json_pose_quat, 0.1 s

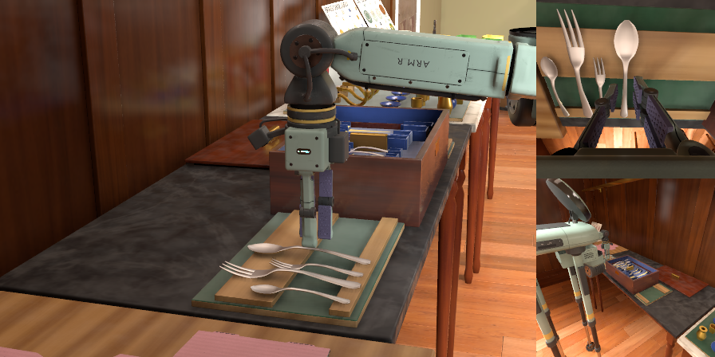R 523 415 838, 0 0 -100, 2 -100 0, 25. Base. Camera 265 1359 1197, 31 -91 -28, -95 -31 -2
{"arm": {"position": [0.523, 0.415, 0.838], "rotation": [0.002, 1.000, 0.010, 0.000], "gripper": 0.025}, "base": [0.000, 0.000, 0.000]}

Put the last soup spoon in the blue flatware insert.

{"arm": {"position": [0.524, 0.415, 0.824], "rotation": [0.001, 1.000, 0.010, 0.001]}}
